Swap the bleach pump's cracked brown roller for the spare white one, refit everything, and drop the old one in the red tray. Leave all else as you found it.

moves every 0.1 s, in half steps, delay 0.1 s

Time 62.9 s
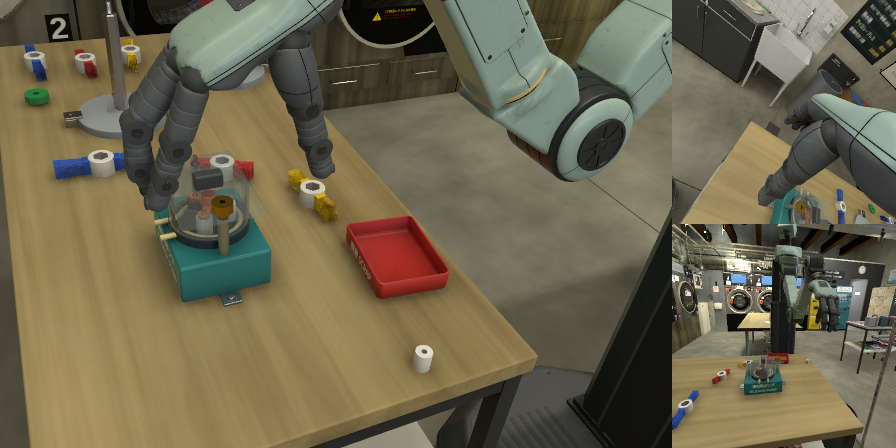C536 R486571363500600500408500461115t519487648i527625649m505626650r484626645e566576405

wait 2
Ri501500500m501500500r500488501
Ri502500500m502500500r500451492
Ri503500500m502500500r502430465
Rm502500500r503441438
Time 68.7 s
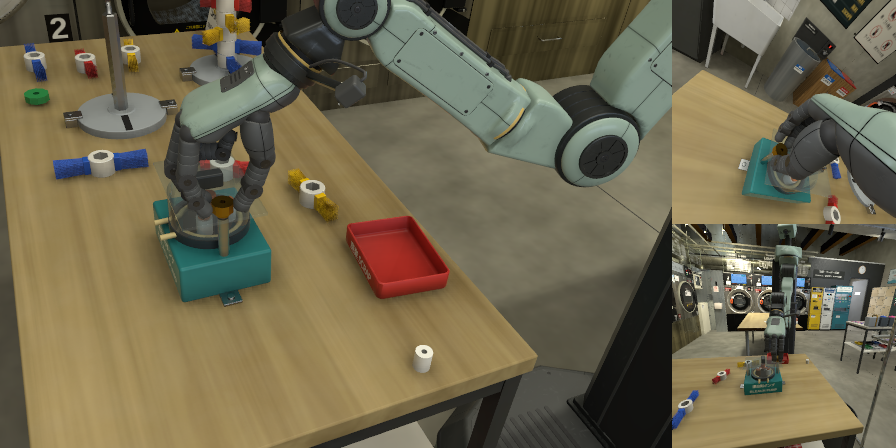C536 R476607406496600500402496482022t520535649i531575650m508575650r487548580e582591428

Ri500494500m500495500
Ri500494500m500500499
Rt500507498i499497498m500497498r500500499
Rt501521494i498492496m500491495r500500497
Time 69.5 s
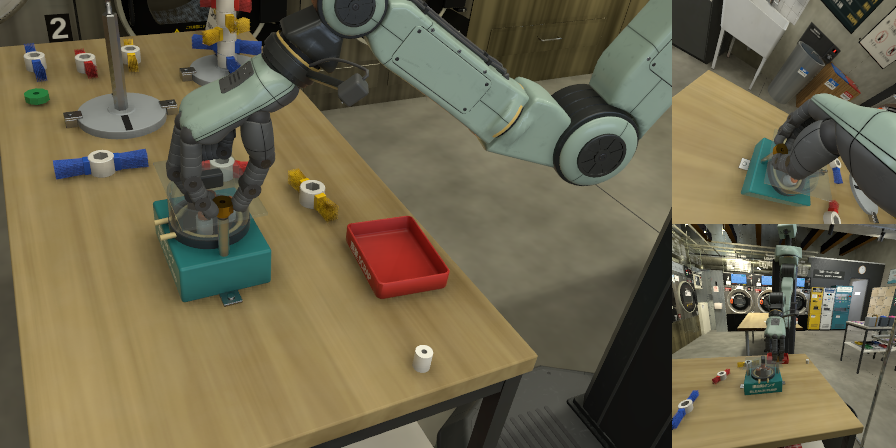C536 R476607406496600499404496472015t520537648i530570649m507572649r487548576e582591428

R500500502498424500500t502524492i498487495m500488495r500500497
R500500502500422500500t503528490i497486495m500486494r500501497
R500500502500422500500t503531488i497485494m500485493r500501497
R498500502500418498500t503532487i496484493r500501497
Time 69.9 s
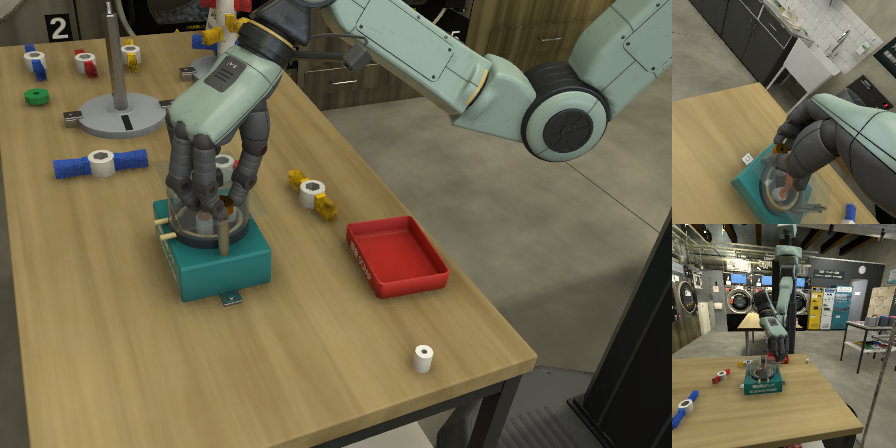C536 R476607406497600497435496424014t520537648i531569650m508571649r487549571e574586434

R498500500498418498500m499484492r500501497
R498500500498422500500r500501498
R498498502500426500500
R498498500500438500500m499484493r500502499
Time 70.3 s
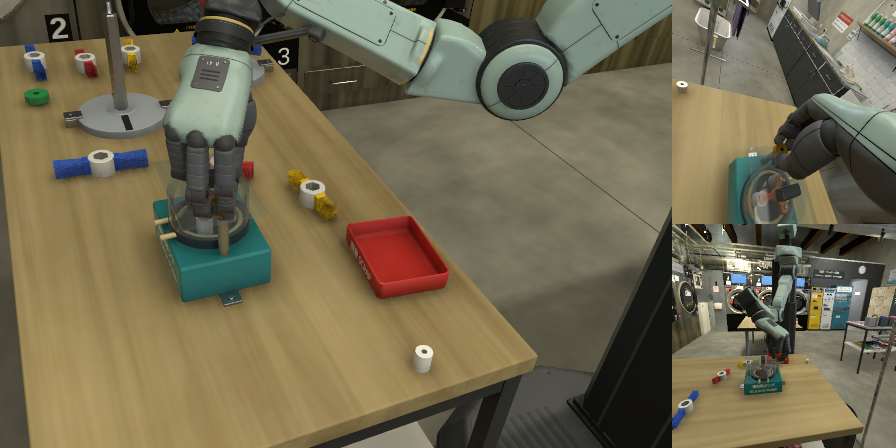C536 R476607406499600496490495401014t520538648i530570650m508571649r487550568e559575437

R498498500500458498500
R498498500500478498500
R498498500500490500500
hold
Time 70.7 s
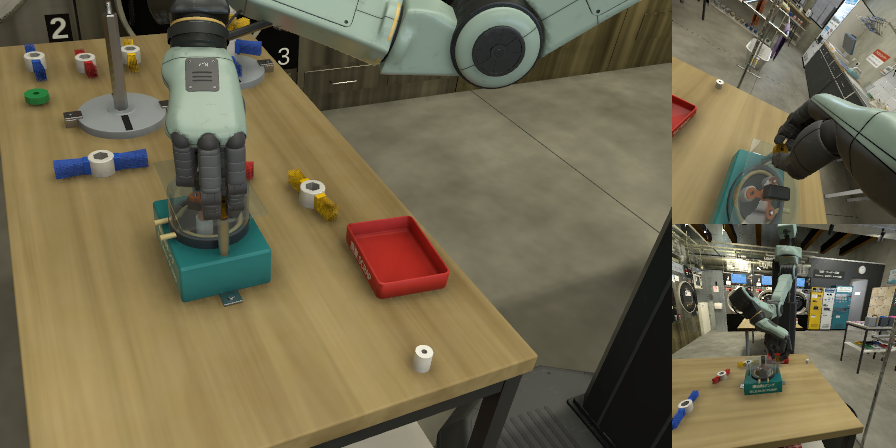C536 R476607407501600495518495402014t520538648i530570650m507571649r486552567e550565436

hold
Rt501525491i498486495m500488494
Rt500510497i499495498m500495498
Rt500499500i500501500m500501500
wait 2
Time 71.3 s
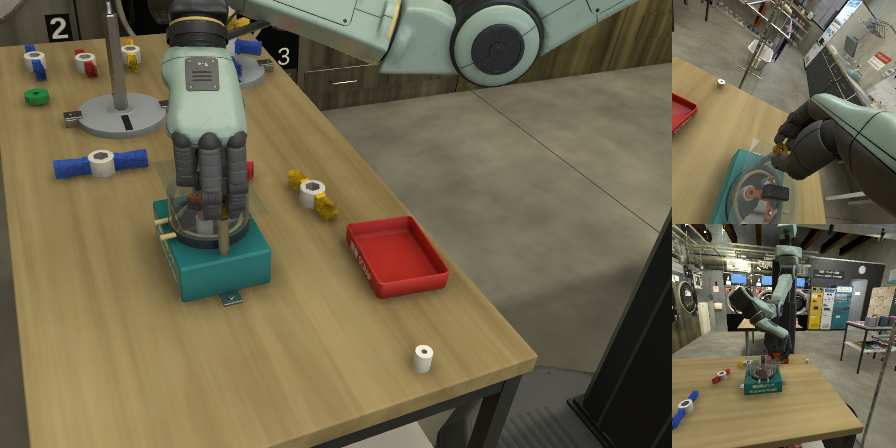C536 R476607406501600495518495402017t520536648i531572650m507572650r486552567e549565436

Rt500500499i499500500m500501500
Rt500498500i499502500m500502500
Rt499494500i500508500m500508500r500499503
Rt499491500i500512499m501510500r500499506
Rt499494501r500499506
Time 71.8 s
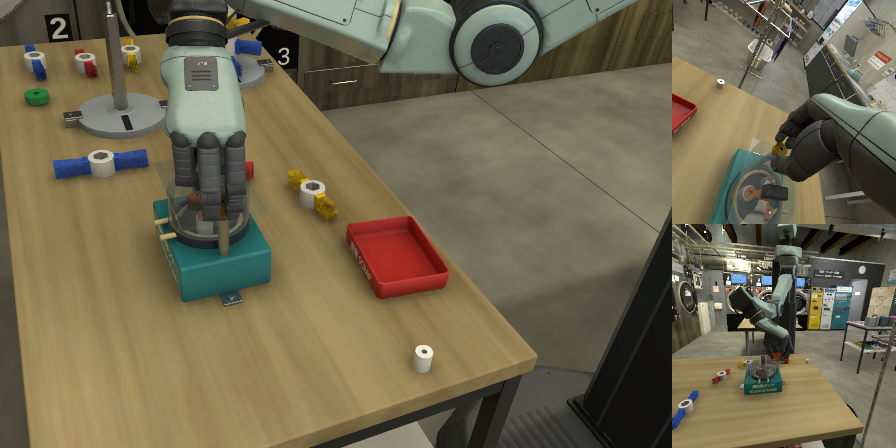C536 R475607406501600495518495402027t520532648i530578650m507578650r487551569e549565436

Rt500499500i500504500r500499506
Rr500498505
R500500498t500501500r500498505
R502500486i501499500
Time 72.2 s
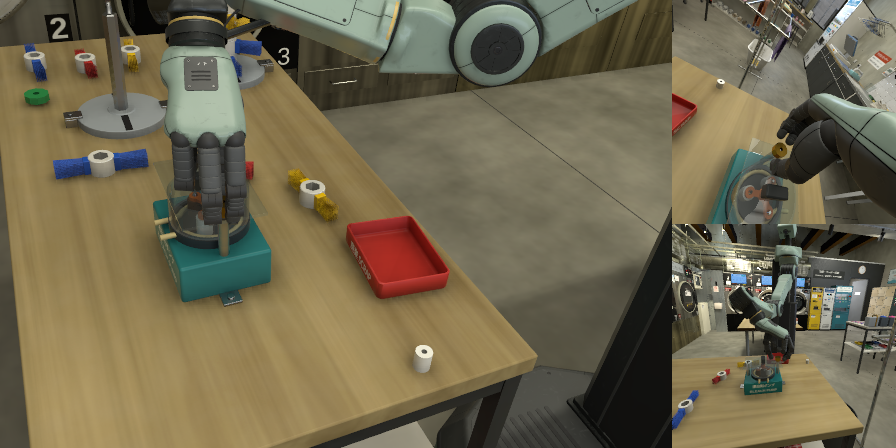C536 R476607406501600495518495402036t519528648i530584650m508584650r487549577e549565436

R504498474
R498498477500506500500r500500501
R486498484500512500500t500503500m501500500
R482500483500514500500t500506499
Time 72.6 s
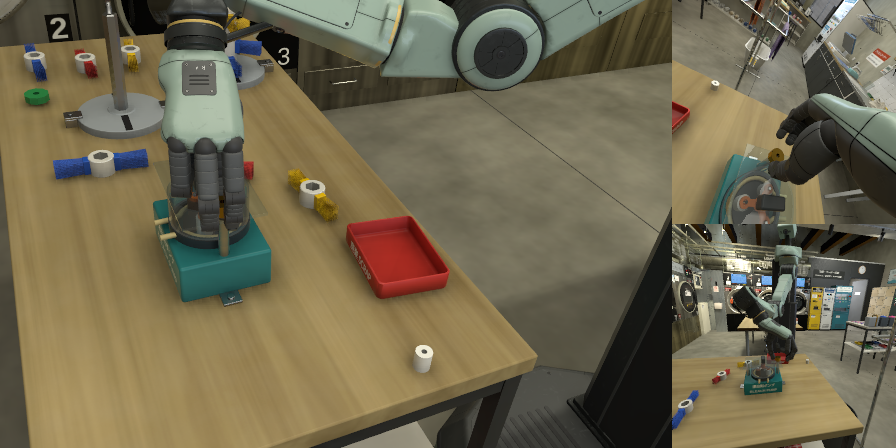C536 R475607403501600496515496401042t520523649i531584650m508584650r487549579e550565435

R485500479500514500500t500508499
R494500477500516500500t500510499
R502500476500516500500t501511499
R507500479500516502500t504512499
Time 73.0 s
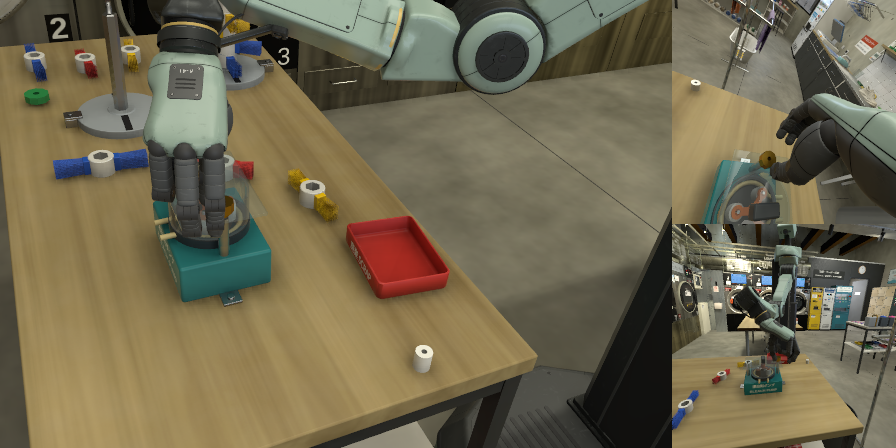C536 R472607399500600496503496400041t515523649i531584650m509584650r487549580e550566434

R513500482500516500500t507511499
R518500489500516500500t508508499
R519500497500516500500t509503500
R517502505498516500500t507498501
